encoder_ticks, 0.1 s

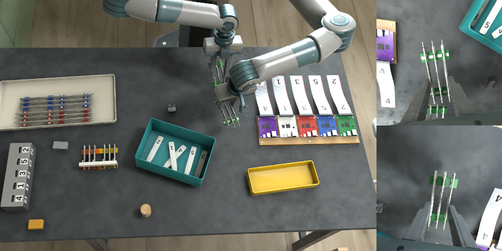R joints 108 1 -97 107 -86 78 -93, 479 134 98, 17 6 -98, -33 94 0, 38. L joints 106 35 -102 92 -67 88 85, 611 179 118, -15 -8 -99, 50 -87 0, 38. Torso joints 571. Base. Camera 1319 115 1349, -44 -4 -90, -20 98 6
3273,2057,945,3269,1074,2933,989,38,3258,2444,891,3094,1283,3052,3013,38,571,0,0,2048

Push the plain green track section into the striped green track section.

3287,2138,962,3333,1094,2933,865,0,3262,2427,899,3144,1289,3031,3077,0,570,0,0,2048
